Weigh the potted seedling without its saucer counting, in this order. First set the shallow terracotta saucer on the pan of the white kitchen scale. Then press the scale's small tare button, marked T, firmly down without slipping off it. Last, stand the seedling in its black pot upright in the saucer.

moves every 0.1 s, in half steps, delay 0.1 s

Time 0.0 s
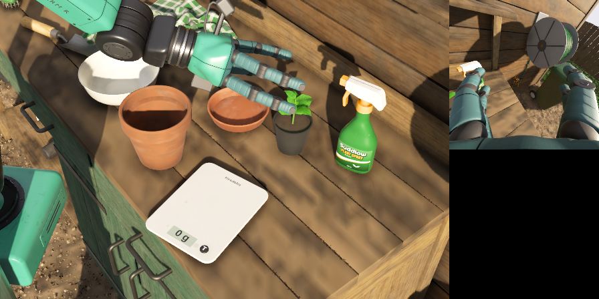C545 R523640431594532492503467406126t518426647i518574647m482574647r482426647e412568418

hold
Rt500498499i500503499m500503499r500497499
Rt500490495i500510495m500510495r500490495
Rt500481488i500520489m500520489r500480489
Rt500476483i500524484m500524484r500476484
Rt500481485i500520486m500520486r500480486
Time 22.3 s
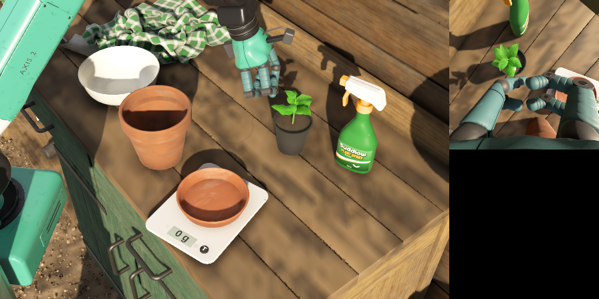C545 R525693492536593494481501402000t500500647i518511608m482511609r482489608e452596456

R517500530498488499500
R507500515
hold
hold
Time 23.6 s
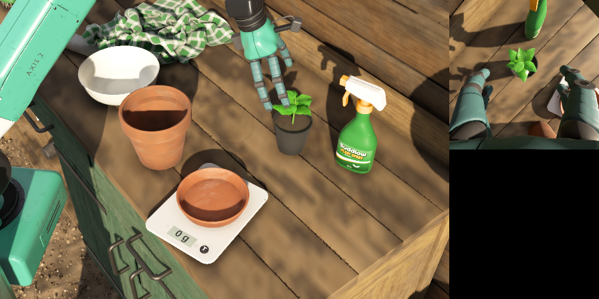C545 R528693496537593495486500401126t516428648i518572647m482572647r482428647e453598458

Rt502498499
R502506501t500505500i500489500m500490500r500511500
R506516500t500506500m500489500
R512532498m500494500r500504500
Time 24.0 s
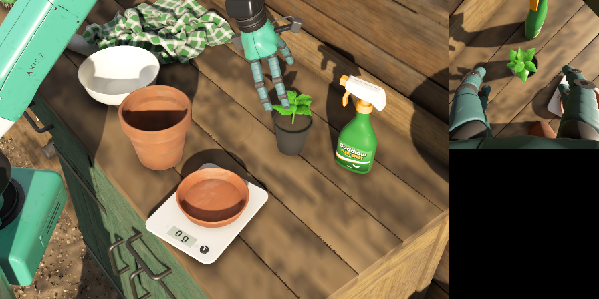C545 R528695496537593495486500401119t518431647i518565647m482566647r482435647e454599458

R520554498500502500500t500503499m500497499r500502499
R525568499500504500500t500502500
R525572499500504500500t500503500
R520564498i500497501m500496501r500503501
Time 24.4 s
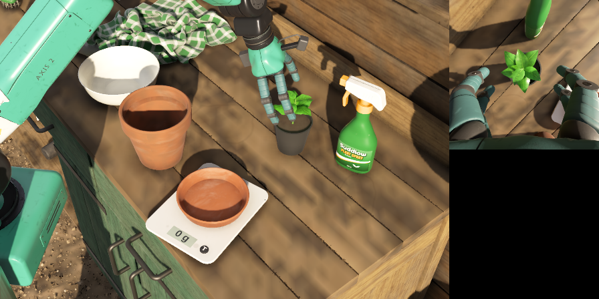C545 R532706496537593494485500401113t518434647i518563647m482563647r482437647e458605460

R514552498500502500500t500509502i500486502m500486502r500514502
R510542499t500502500i500501500m500501500r500500501
R506538500r500497499
R504536499
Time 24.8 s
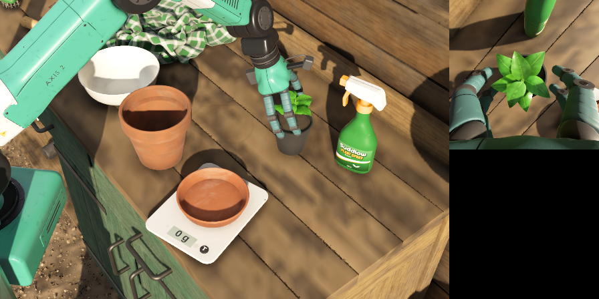C545 R535717495537593493483500401102t518439648i518557648m482557648r482442648e463613463

R502530499
R502520499
R500508500
hold
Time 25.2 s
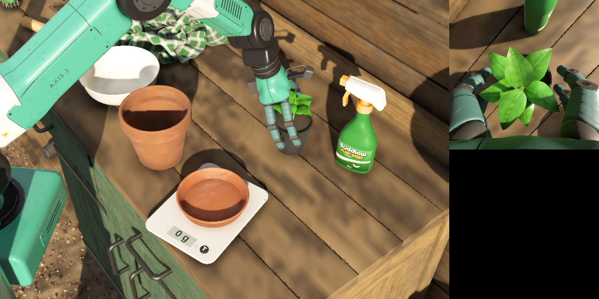C545 R536722495537593494483500401109t518437647i518563647m482563647r482437646e465616464

hold
hold
Rt500513500i500489500m500488500r500512500
hold
Ri500489499m500488500r500512500
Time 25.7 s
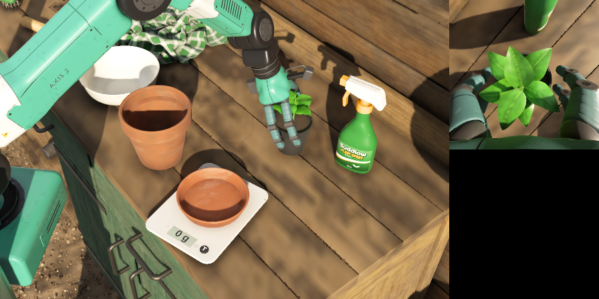C545 R536722495537593494484500401099t518444647i518558647m482558647r482442647e465616464

Rt500504499i500489499m500488500r500512500
Rt500502500i500489500m500488500r500513500
Rt500503500i500488500m500488500r500512500
Rt500506500i500501500m500488500r500512500
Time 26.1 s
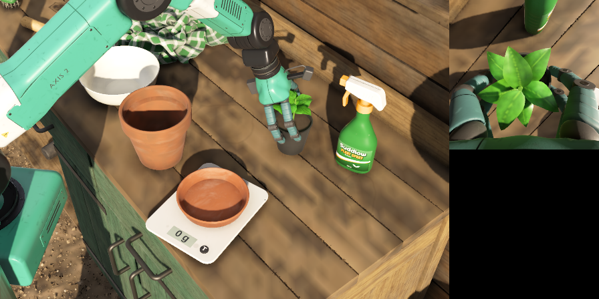C545 R536722495537593494483500401079t518451647i518546646m482543647r482456646e465616464

Rt500497500i500499500m500499500r500501500
Rt500501500i500493500m500494500r500507500
Rt500504500i500485499m500488498r500511499
Rt500508500i500483499m500484498r500516498
Ri500485499m500486498
R500494500
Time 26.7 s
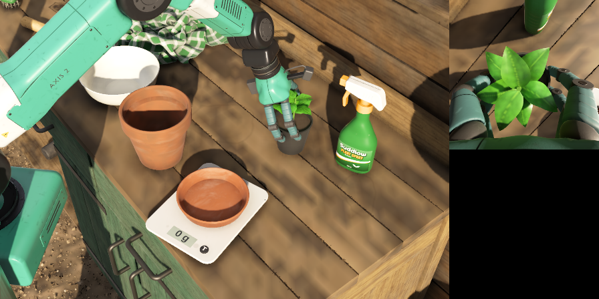C545 R536722495537593494483500401077t518452647i518544647m482541647r482457647e465616464

R500484500
R498466499
R494448495
R490432488
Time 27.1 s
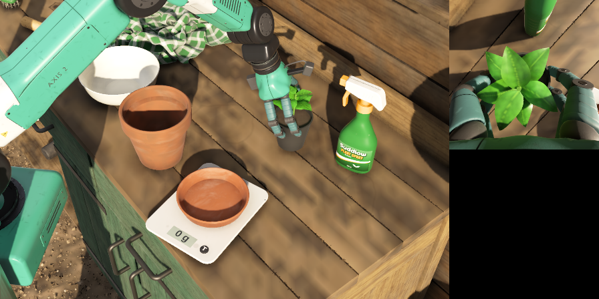C545 R535716495537593494484500401077t518452647i518544647m482541647r482457647e463612462

R487428483
R487438485500502500500
R488456489
R494476495
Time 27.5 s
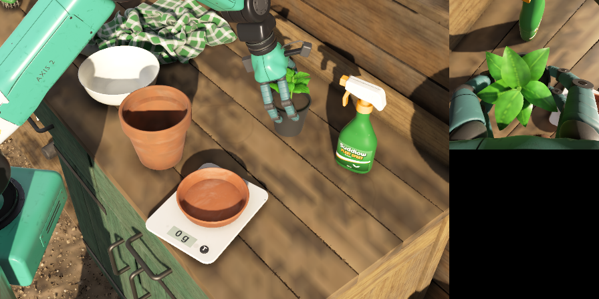C545 R533704492537593494483500401077t518452647i518544647m482541647r482457647e459605459

hold
hold
hold
R491498490
R479496479
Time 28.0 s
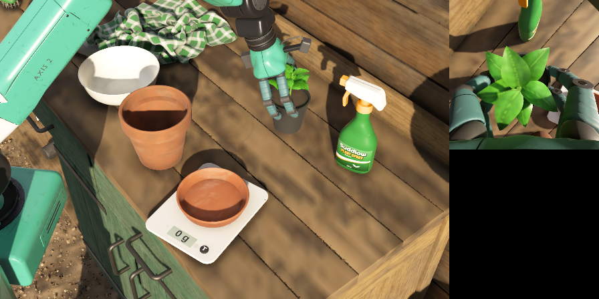C545 R532702492537593493483500401077t518452647i518544647m482541647r482457647e458602458

R461494460500504500500
R443496444500506500500
R431494431500506500500
R424494422500506500500
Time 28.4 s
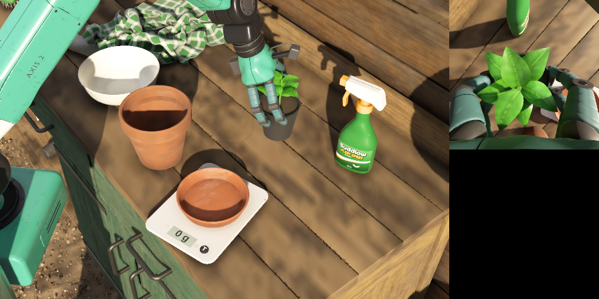C545 R523702482537593492480500402077t518452647i518544647m482541647r482457647e452593452

R422494421500508500500
R423494423500508500500
R423494423498508501500
R427498424499510502500
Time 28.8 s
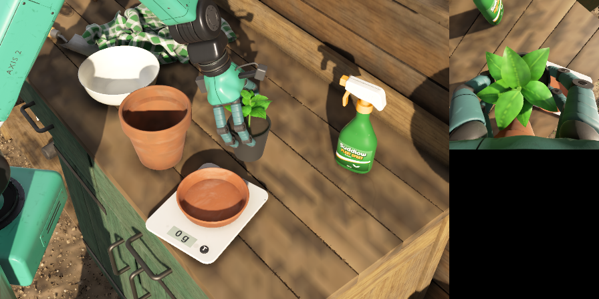C545 R508701468537592491476501403077t518452647i518544647m482541647r482457647e444585445

R434510432501510502500
R445526441500508500500
R464546465498506501500
R485558486
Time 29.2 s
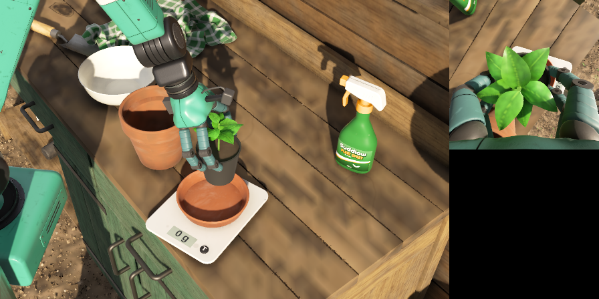C545 R493704452536593489469500405077t518452647i518544647m482541647r482457647e440581440

R498552499
R500536500
R500524500
R500518500
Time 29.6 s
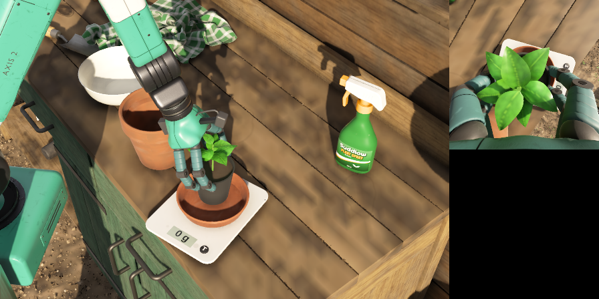C545 R492713451535593488468500405077t518452647i518544647m482541647r482457647e445585443

R500510500
hold
hold
hold
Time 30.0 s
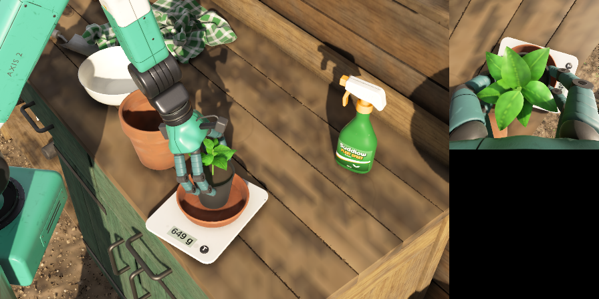C545 R492716451536593488468500405076t518452647i518544647m482541647r482457646e447587445

Rt500505500i500489499m500490499r500511499
R500502500t500502500i500496500m500497500r500504500
Rt500499500i500501500m500501500r500499500
Rt500497500i500503500m500503500r500497500
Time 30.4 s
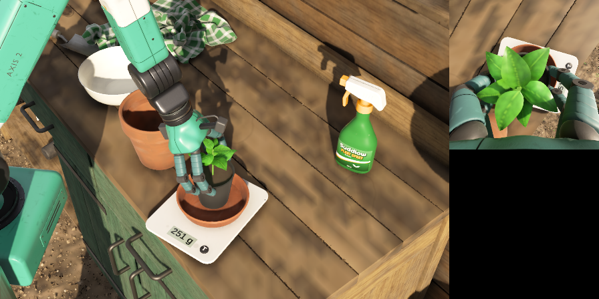C545 R492716451536593488468500405078t519451647i518545646m482541647r482457646e447587445

Rt500495500i500505500m500505500r500495500
R500500500t500482500i500518500m500522500r500480500
Rt500485500m500520500r500482500
Rt500492500i500512500
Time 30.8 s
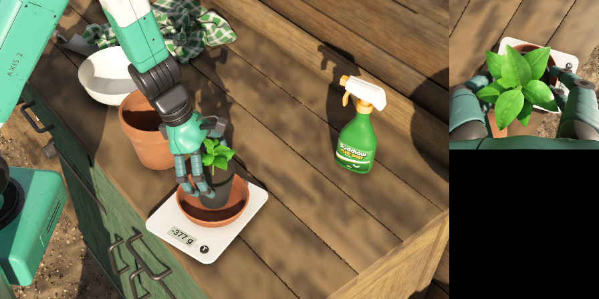C545 R492716451535593488468500405091t519444647i518551647m482548647r482450647e447587445

Rm500505499
Rt500502500r500499500
hold
hold
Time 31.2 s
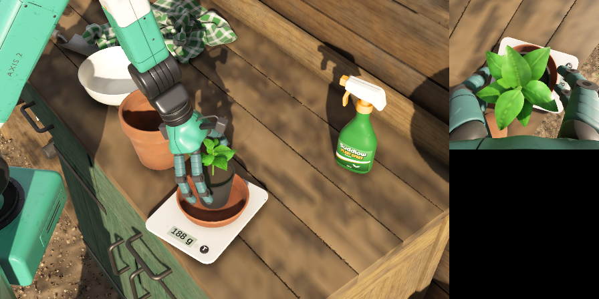C545 R492716451536593488468500405111t519437647i518563647m482563647r482437647e447587445

R500498500
R498488501
R496476501
R492458502500498500500
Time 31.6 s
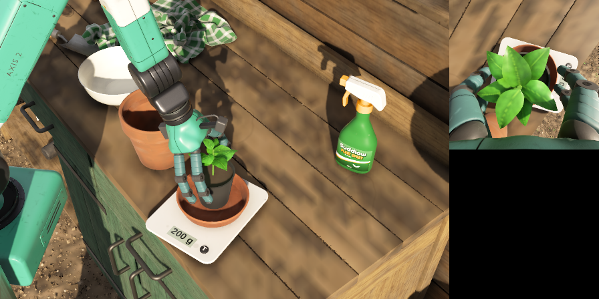C545 R492714451535593488468500405110t519437647i518563647m482563646r482437647e445585444

R489440503
R487424504500496500500
R485414505
R485404505500496500500
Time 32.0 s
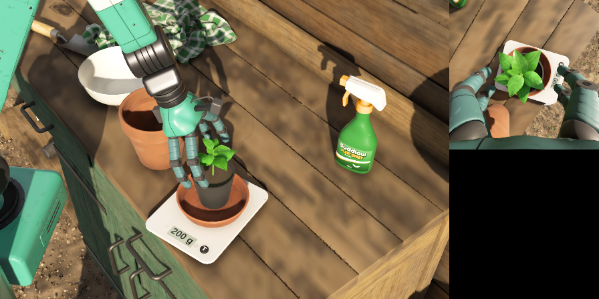C545 R490703452536593488470500405110t519437647i518563647m482563646r482437647e436579439

R483400505500496500500
R483406505501496502500
R485418507501496502500
R490444503
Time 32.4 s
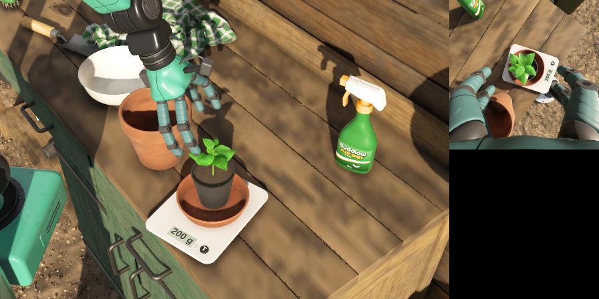C545 R486682453536593490472500404110t519437647i518563647m482563646r482437647e420571429

R494466502
R498484501
hold
hold
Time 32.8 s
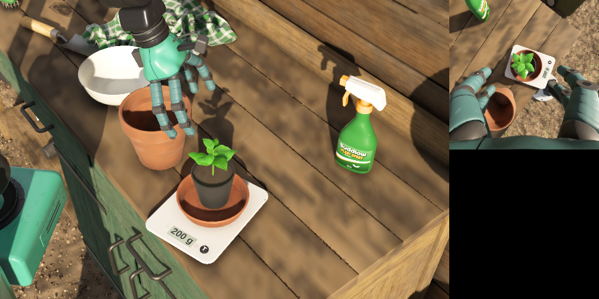C545 R485673454536593490474500404110t519437647i518563647m482563646r482437647e413569425

hold
hold
R500500500
hold
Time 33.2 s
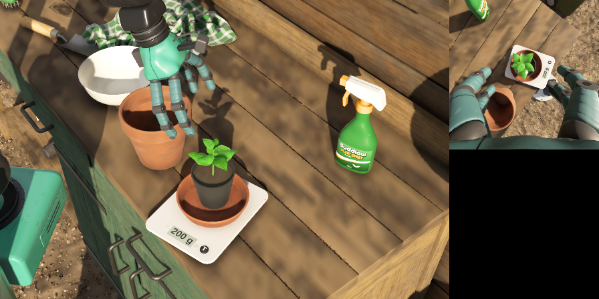C545 R485673454536593490474500404110t519437647i518563647m482563646r482437647e414569425

hold
hold
hold
hold
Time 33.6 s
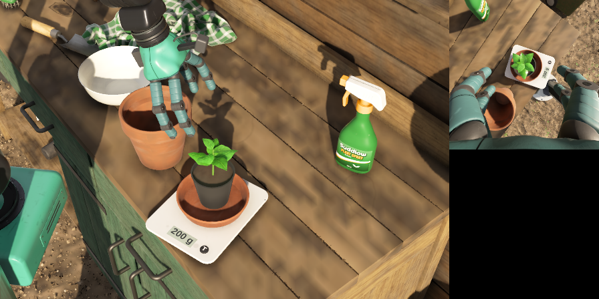C545 R485673454536593490474500404110t519437647i518563647m482563646r482437647e414569425

done
